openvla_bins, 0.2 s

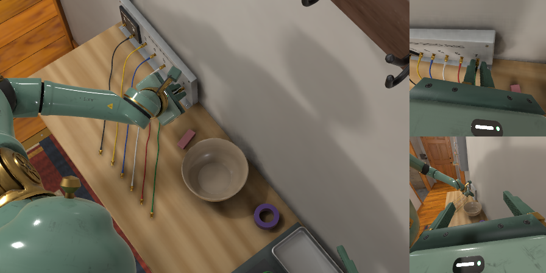R 173 218 1027, -34 -82 46, 91 -41 -5, 110. L -64 -107 1479, 38 -23 90, 57 82 -2, 12. Camera 1344, -1 -43 -91

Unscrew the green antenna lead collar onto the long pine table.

128 128 128 128 128 128 255 127 130 138 128 128 128 28
